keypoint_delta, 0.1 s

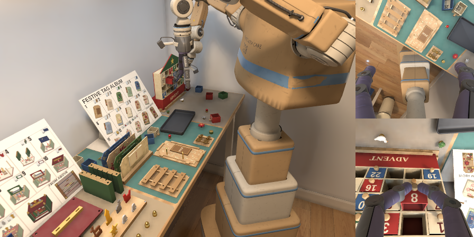R -36 501 1338, -47 86 19, -43 -3 -90, 8, tips 0 -12 146, 0 12 147. L 9 298 828, 0 100 0, -14 0 99, 126, tips 0 75 146, 0 -74 147. Base. Camera 679, -2 49 87, 100 5 0

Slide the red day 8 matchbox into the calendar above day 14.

R498500501496500493502500506t500503499i500495498 L499500499501500501501500501 B500500500
